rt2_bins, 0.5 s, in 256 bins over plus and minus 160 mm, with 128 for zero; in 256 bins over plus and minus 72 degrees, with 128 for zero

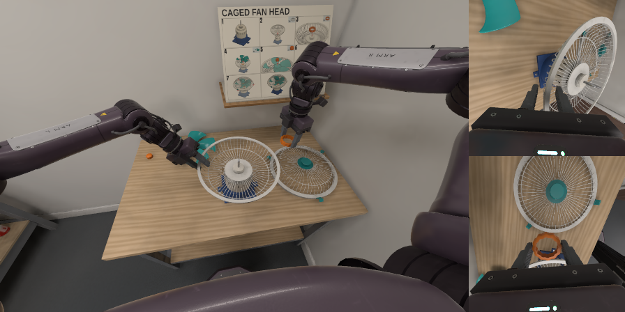R 542 -301 214, 0 0 -100, -97 -25 0, 57. L 516 43 156, -11 -57 -81, -15 -80 58, 35. Base. Head -10 49. Camera 134 -15 633, 65 -11 -76, -17 -99 0

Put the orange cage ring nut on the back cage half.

0 105 213 141 128 128 160 146 165 160 149 132 112 119 76 128 128 128 128 128
